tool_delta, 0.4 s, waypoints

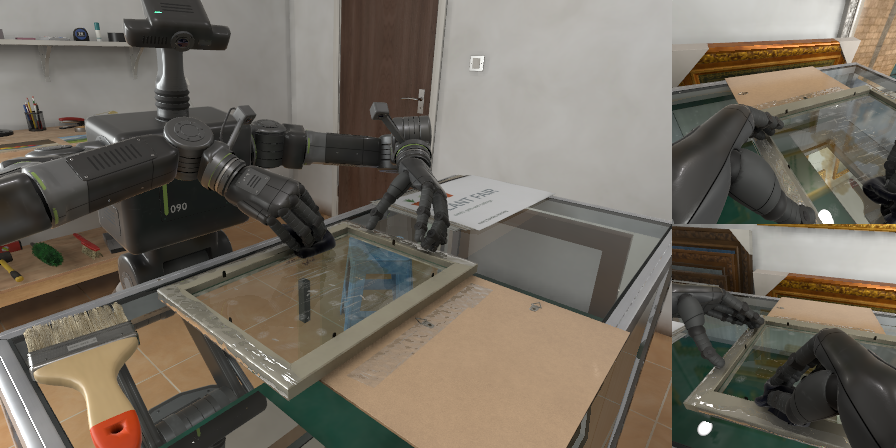R -30 254 629, 57 78 27, 66 -23 -71, 6, tips 16 34 125, 21 53 126, 6 56 127, -12 53 121, -27 49 109. L 97 260 641, -49 73 -48, -58 15 80, 96, tips 17 8 123, 21 -106 124, 4 -106 125, -12 -107 122, -28 -104 102. Camera 296, 0 36 93, 100 -1 0

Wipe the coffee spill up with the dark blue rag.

R437510458501500500494t503535483i498479490m499487493r501497498l500500500 L498500504500500500500t497498500r499502501
